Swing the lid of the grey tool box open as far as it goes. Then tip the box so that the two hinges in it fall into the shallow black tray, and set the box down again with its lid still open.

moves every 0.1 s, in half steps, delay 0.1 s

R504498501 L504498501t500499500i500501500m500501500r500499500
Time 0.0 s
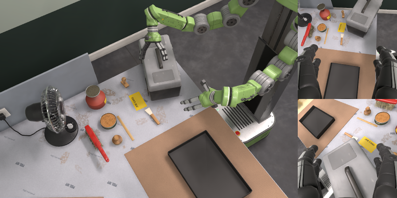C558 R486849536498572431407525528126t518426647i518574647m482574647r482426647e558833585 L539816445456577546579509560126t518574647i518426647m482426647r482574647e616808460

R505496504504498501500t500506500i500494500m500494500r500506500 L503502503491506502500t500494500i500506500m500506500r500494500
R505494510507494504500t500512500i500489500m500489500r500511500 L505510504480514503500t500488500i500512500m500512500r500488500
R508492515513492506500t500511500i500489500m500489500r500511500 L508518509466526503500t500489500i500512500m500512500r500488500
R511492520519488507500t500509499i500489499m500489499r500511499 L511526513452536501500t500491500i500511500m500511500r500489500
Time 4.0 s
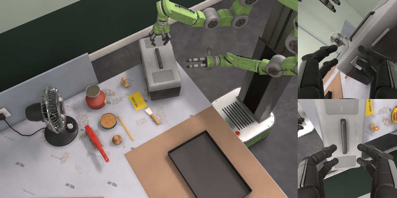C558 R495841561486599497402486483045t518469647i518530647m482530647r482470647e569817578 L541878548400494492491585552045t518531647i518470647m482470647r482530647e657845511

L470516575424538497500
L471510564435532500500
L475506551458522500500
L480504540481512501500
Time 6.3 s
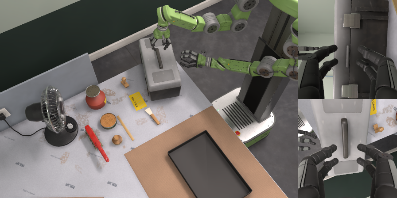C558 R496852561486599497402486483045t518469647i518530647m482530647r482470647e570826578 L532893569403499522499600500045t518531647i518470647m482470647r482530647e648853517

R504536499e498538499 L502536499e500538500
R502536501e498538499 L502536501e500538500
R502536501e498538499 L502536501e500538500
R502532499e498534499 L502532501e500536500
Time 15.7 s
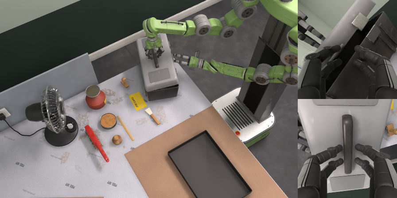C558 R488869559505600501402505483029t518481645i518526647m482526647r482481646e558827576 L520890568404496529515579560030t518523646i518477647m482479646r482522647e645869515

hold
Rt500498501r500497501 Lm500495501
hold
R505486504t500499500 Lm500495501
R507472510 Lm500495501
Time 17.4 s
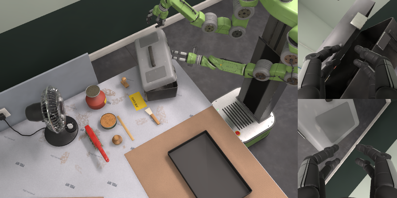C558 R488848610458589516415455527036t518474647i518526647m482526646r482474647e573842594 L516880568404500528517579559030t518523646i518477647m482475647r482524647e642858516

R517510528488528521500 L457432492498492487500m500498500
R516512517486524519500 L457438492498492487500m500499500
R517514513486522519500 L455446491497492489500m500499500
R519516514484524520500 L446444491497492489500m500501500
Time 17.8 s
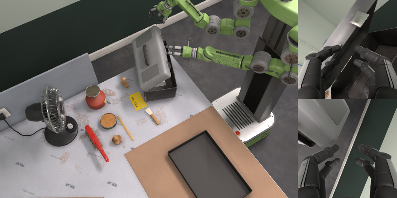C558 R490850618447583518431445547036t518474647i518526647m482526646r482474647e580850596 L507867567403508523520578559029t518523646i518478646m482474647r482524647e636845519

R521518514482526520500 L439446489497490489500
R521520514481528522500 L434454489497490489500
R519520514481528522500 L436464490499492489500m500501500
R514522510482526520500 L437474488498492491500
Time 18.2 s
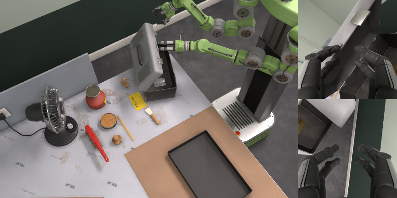C558 R494854621438576519450443565036t518474647i518526647m482526646r482474647e588857596 L495855565402515516521578559031t518523646i518476647m482475647r482524647e626839522

R511524505483522516500 L437482486500492494500
R505528497483518514500 L437488486500490494500i500504499m500501500
R501532490482514511500 L444492484500490492500i500506499
R496534484481512509500 L460498478501492490500i500508498
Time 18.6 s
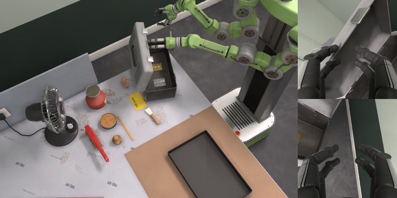C558 R496859623432570520469447579036t518474647i518526647m482526646r482474647e596863595 L482849563402519510521578560035t518523646i518472648m482476647r482524647e614835526

R495534482481510507500 L482506470501494488500i500509498
R493534479483510508500 L514516458503496484500i500510498
R495534480483510508500 L541512451505498483500i500503499
R497532480483508508500 L566518444507498481500i500499500
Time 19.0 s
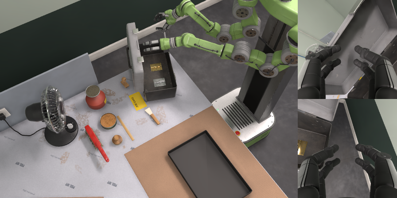C558 R494866619429569517479457588036t518474647i518526647m482526646r482474647e600867593 L477850557404527506525575561028t518523646i518479646m482477647r482524647e610832525

R497532482481508507500 L578522437508498479500i500497501
R495536482481510507500e511520497 L581528436507498477500
R495536482483510508500 L577530437509496477500
R493536481483508508500 L568538438516488480500
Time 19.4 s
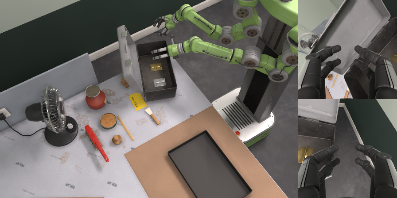C558 R493874615427567513487468594036t518474647i518526647m482526646r482474647e603870592 L491855545409540507534568565029t518523646i518478647m482477647r482524647e622834517

R493534481481508507500 L559542438524478482500
R494534484483510508500 L549552437534466485500
R496532484485510508500 L541558439541458487500
R498526487488506507500 L534564439547450489500
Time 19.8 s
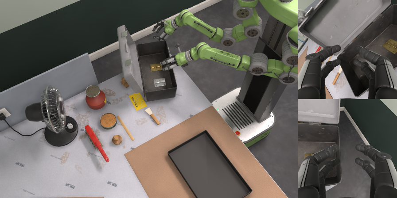C558 R491881612424565510494479598036t518474647i518526647m482526646r482474647e606873591 L503864532414551503533551580030t518523646i518477647m482477647r482524647e632842512

R499516489491504504500 L531564442547448489500
R500508494 L528562446545450490500
L525556449542454491500
L523546457535462493500
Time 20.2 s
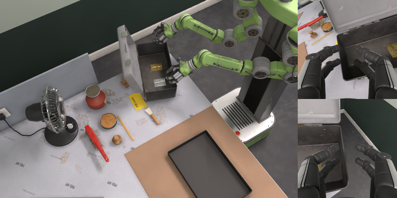C558 R490885610423563508499486599036t518474647i518526647m482526646r482474647e608874591 L510878520420559492503519598030t518523646i518477647m482477647r482524647e635847510

R504498501499500502500 L518532468524472495500
L511518482512484495500
hold
R502496499500500500500 Le496552501
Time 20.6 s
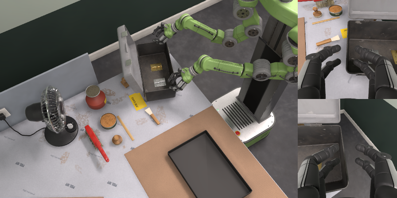C558 R490886610423563508499486599036t518474647i518526647m482526646r482474647e609875591 L513886513425564487483500599030t518523646i518477647m482477647r482524647e636850509

hold
Le498550499
hold
hold
R491506495500502500500 L493502496499502502500
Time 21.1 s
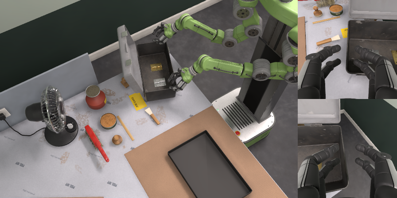C558 R490885610423563508499486599036t518474647i518526647m482526646r482474647e609874591 L513886513425565486483500598030t518523646i518477647m482477647r482524647e636849509

R481516493500504500500e491498502 L481506493e482510499
R473530492500506500500e494494500 L469514491502504501500e470516497
R471542494 L463520489502506501500
R471550494 L465532490500504500500
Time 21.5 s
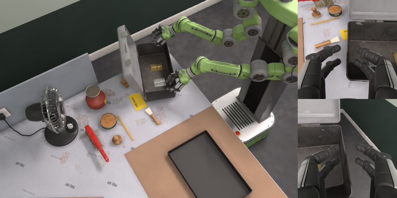C558 R485890609423563510502486599036t518474647i518526647m482526646r482474647e607874591 L508888512424564489485500599030t518523646i518477647m482477647r482524647e633851509

R474550495 L473542492
R482542497 L478546496
R488532497 L482544497
R495516496 L486536498
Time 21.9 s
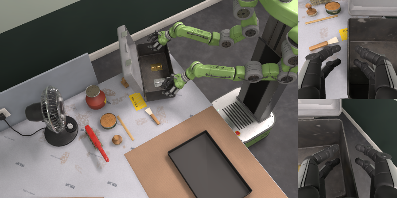C558 R480900608423563510502486599036t518474647i518526647m482526646r482474647e603875591 L501897511425565489486500599030t518523646i518477647m482477647r482524647e626853509

L490528497
L495512496
L501504498
R504498501
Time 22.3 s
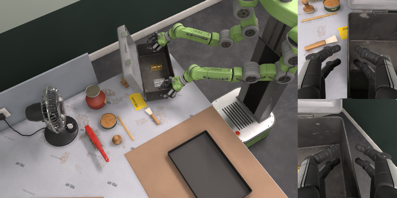C558 R479902607423563510502486599036t518474647i518526647m482526646r482474647e603876591 L499902510424564489486500599030t518523646i518477647m482477647r482524647e623855509

hold
Rt500503500i500497500m500498500r500503500 Lt500498500i500503500m500503500r500497500
Rt500505500i500495500m500496500r500505500 Lt500495500i500505500m500505500r500495500
Rt500505500m500496500 Li500505500m500505500r500495500
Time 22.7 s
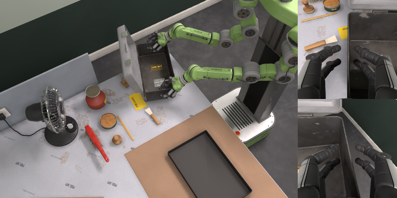C558 R479902608423563510502486599033t518476647i518525647m482526646r482475647e603876591 L499902510424564489486500599028t518522646i518478647m482478647r482522647e623855509

Rt500505500i500495500m500496500r500505500 Lt500495500i500505500m500505500r500495500
Rt500505500i500495500m500496500r500505500 Lt500495500i500505500m500505500r500495500
Rt500505500i500495500m500496500r500505500 Lt500495500i500505500m500505500r500495500
Rt500505500i500495500m500496500r500505500 Lt500495500i500506500m500505500r500495500
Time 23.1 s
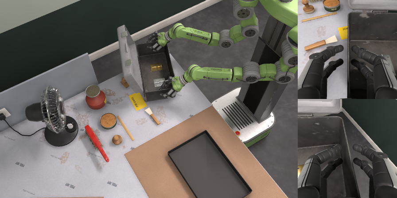C558 R479902608423563510502486599021t518482647i518519647m482521646r482481647e603876591 L499902510424564489486500599015t518515646i518484647m482484647r482516647e623855509

Rt500505500i500495500m500496500r500505500 Lt500495500i500506500m500505500r500495500
Rt500505500i500495500m500496500r500505500 Lt500495500i500506500m500505500r500495500
Rt500505500i500495500m500496500r500505500 Lt500495500i500506500m500506500r500497500
Rt500502500i500495500m500496500r500505500 Lt500501500i500506500m500506500r500500499
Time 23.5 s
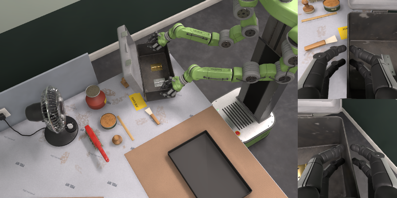C558 R479902608423563510502486599010t518488647i518514647m482516646r482486647e603876591 L499902511424564489486500599003t518510647i518491647m482490647r482512647e623855509

Rt500499500i500495500m500496500r500500499 Lm500506500
Ri500495500m500496500r500499499 Lt500486493i500518490m500517490r500480490
Ri500495500m500496501 Lt500472485i500533477m500532477r500463478
Ri500495500m500496500 Lt500465477i500542464m500540465r500453465
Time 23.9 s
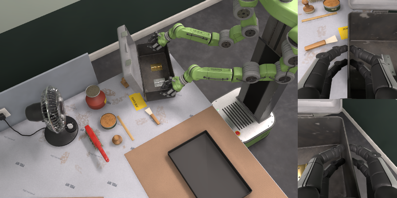C558 R479902608423563510502486599005t518487647i518508647m482512646r482487646e603876591 L499902510424564489486500599000t518510646i518495647m482496645r482511646e623855509

Rm500495500 Lm500539467r500455466
Rm500494500 Lr500456467
Rt500502499i500498499m500499499 Li500542464
Rt500514493i500480489m500483490r500519491 L502496499
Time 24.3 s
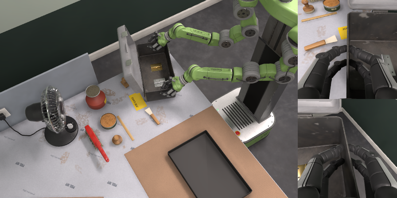C558 R479902608423563510502486599003t518487647i518505647m482507647r482486646e603876591 L499902510424564489486500599000t518507646i518495646m482496645r482509645e623855509

Rt500526485i500465475m500468477r500535479
R502494499t500533478i500456462m500460467r500544467 L502494499
R502486501t500531480m500462469r500542469 L502486499
R502474501r500541470 L502474499
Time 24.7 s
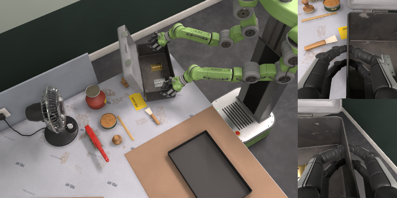C558 R479902607423563510502487599000t518491645i518504646m482503644r482489645e603876591 L499902510424565489486500599000t518508646i518495646m482496645r482509645e623855509

R502458501t500530481 L502460499
R505444497r500541471 L507448498
R503436488503498503500 L513442491501498504500
R503430476503494503500 L522438481501494502500
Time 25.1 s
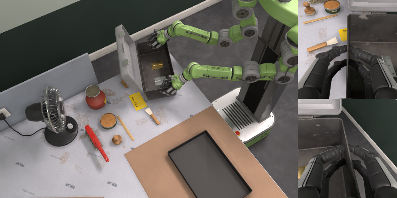C558 R479896607424565510501486599000t518491645i518504646m482503644r482490644e602874591 L499896510425566489486500599000t518508646i518495646m482496645r482509645e624853508

R498430458506490502500 L535446466504490501500
R492430440506486502500 L542450454506484502500
R490434426508482500500 L551460446506482500500
R490434418509480498500e481486493 L554456443508480500500e531514488
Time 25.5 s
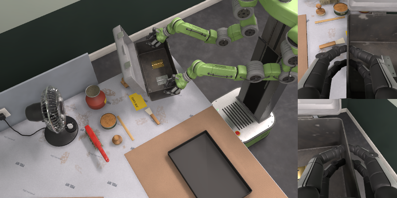C558 R477884597425566506493483598000t518490645i518504646m482503644r482490644e598871591 L506887503428568486477497597000t518508646i518495646m482496645r482509645e628850507

R489432414511478499500i500456462r500540472 L556458441509478498500i500543463m500538469r500457468
R489432409511478499500 L556460441509478498500
R478426402512476503500 L552464442510476501500
R471426392515472504500 L550474442513472504500
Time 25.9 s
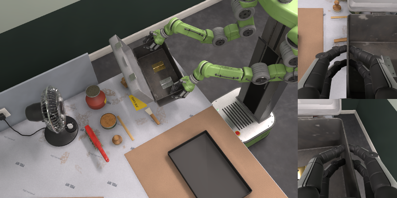C558 R474872579427568500477476594000t518491645i518504646m482503644r482490644e590865587 L517880490433571480463491592000t518508646i518495646m482496645r482509645e634851504

R463424377519468507500 L546484442517468505500
R455420366521466508500i500456461 L541490443521466508500
R454422358523464509500 L538492447521464508500
R457422352522464510500 L537494452523464509500
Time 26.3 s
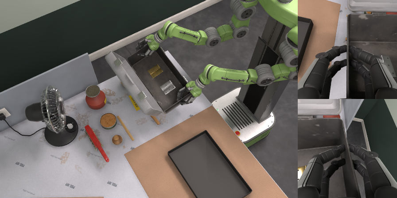C558 R464857553426567493458463583000t518490645i518504646m482503644r482490644e576856579 L525879478437574476444477579000t518507646i518495646m482496645r482509645e640851501

R462426350522464510500 L533492457523464509500
R467426347524464511500 L531492463523462509500
R472428346524462511500 L528488468521462508500
R476432345522462510500 L524488474521464508500i500543461
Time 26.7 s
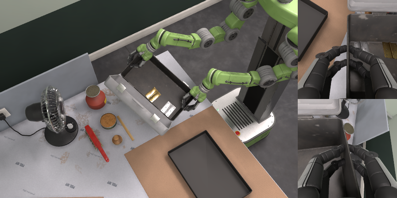C558 R454844521426566486441447561000t518490645i518504646m482503644r482490644e563841564 L531879469441576473427463557000t518507646i518494646m482496645r482509645e642852500

R481438351521464508500 L519486478521464508500
R487444359521466508500i500456460m500462470 L514484481519466507500
R495454382516470509500 L510484486515472506500
R499464410510476507500e478434452 L509486492511478505500
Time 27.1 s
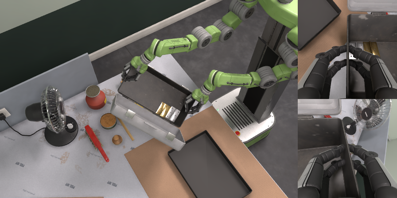C558 R449833490429567479431437536000t518490645i518503646m482503644r482490644e555820547 L534878464445578472418453531000t518507646i518494646m482496645r482509645e642852499

R503478453505486506500e485464473 L506488500505486504500
Re492488491 Le476546495
hold
R504496509
